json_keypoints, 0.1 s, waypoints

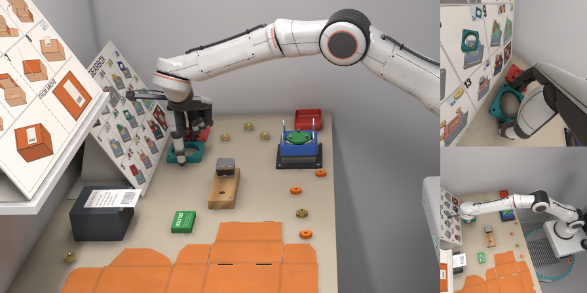R 773 -272 823, 0 0 -100, -1 -100 0, 99, tips 21 6 176, 34 127 178, 9 127 178, -14 57 94, -30 55 85. Base. Camera 423 1433 1677, 13 -89 -44, -99 -11 -9
{"arm": {"points": [773.1, -271.4, 943.3, 774.1, -212.2, 823.1, 772.7, -331.6, 823.5], "thumb": [20.9, 6.2, 176.5], "index": [33.9, 126.8, 178.0], "middle": [9.1, 127.0, 178.0], "ring": [-14.2, 56.7, 94.2], "little": [-30.1, 55.2, 84.6]}, "base": [0.0, 0.0, 0.000]}

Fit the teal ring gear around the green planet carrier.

{"arm": {"points": [773.3, -273.0, 944.0, 773.2, -219.2, 824.1, 773.4, -326.4, 823.9], "thumb": [20.9, 13.2, 176.5], "index": [33.9, 121.7, 178.0], "middle": [9.1, 122.0, 178.0], "ring": [-14.3, 56.7, 94.3], "little": [-29.9, 55.9, 83.6]}}
